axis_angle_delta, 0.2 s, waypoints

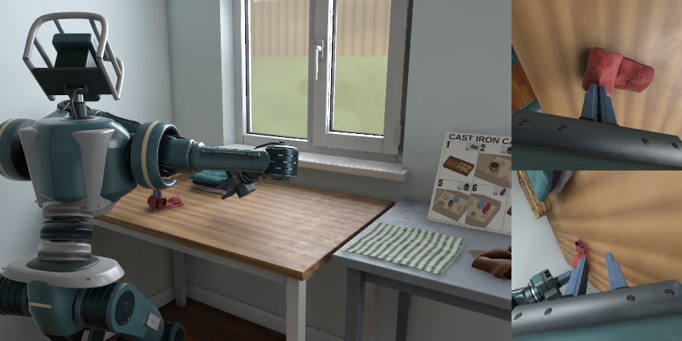R 411 -270 836, 33 75 -58, -22 -53 -82, 28. L 383 -36 823, 1 -2 -100, 76 -65 2, 3. Base. Camera -1052 -749 1291, 94 23 -24, 24 -97 -1

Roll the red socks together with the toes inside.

right position: 0.0 0.0 0.0
left position: -0.7 1.2 0.0; rotation: 0.15 0.14 0.98 1.8; gripper: 0.5
base: 0.7 0.0 -1.6
